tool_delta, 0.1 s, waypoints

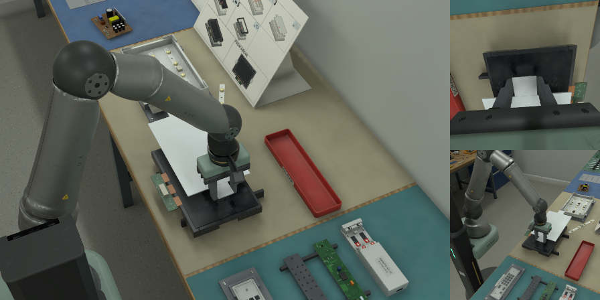R -2 1133 905, 0 100 0, -90 0 -43, 39. Base. Camera 1220, 0 74 67, 100 0 0

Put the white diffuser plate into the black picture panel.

R563508510500500500496 B500500500
